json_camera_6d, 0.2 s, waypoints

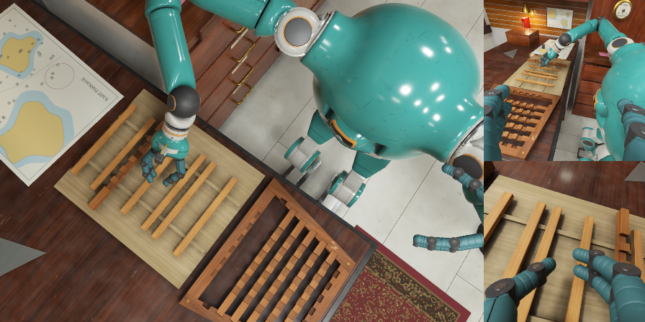R -208 43 1012, -35 74 58, -92 -39 -6, 20, tips 0 -19 146, 12 18 147, -12 19 147. L 352 80 719, -82 -30 49, 46 -85 24, 126, tips 0 75 145, 12 -74 147, -12 -74 147. Base. Camera 1836, 0 -30 -95
{"right": {"position": [-0.208, 0.043, 1.012], "rotation": [-0.178, 0.551, -0.815, -0.921, -0.385, -0.060], "gripper": 0.020, "thumb": [0.000, -0.019, 0.146], "index": [0.012, 0.018, 0.147], "middle": [-0.012, 0.019, 0.147]}, "left": {"position": [0.352, 0.080, 0.719], "rotation": [-0.346, -0.421, -0.839, 0.461, -0.855, 0.239], "gripper": 0.126, "thumb": [0.000, 0.075, 0.145], "index": [0.012, -0.074, 0.147], "middle": [-0.012, -0.074, 0.147]}, "base": [0.000, 0.000, 0.000]}

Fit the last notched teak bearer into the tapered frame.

{"right": {"position": [-0.248, 0.014, 1.023], "rotation": [-0.183, 0.544, -0.819, -0.922, -0.383, -0.049], "gripper": 0.020, "thumb": [0.000, -0.019, 0.146], "index": [0.012, 0.018, 0.147], "middle": [-0.012, 0.018, 0.147]}, "left": {"position": [0.352, 0.080, 0.719], "rotation": [-0.346, -0.421, -0.838, 0.461, -0.855, 0.239], "gripper": 0.126, "thumb": [0.000, 0.075, 0.145], "index": [0.012, -0.074, 0.147], "middle": [-0.012, -0.074, 0.147]}, "base": [0.000, 0.000, 0.000]}
